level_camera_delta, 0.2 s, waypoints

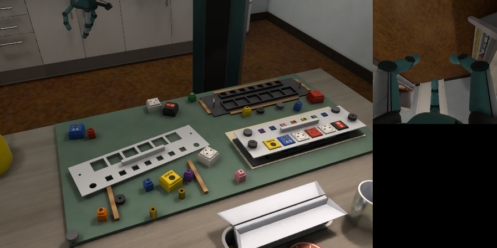R -419 500 1273, -29 96 -3, -45 -17 -88, 72, tips 0 -45 153, 38 22 152, -38 22 152. Base. Camera 1457, 0 61 79, 100 1 0

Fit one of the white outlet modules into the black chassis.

R487509469493512517501t500500500i500499500m500499500 B500500500
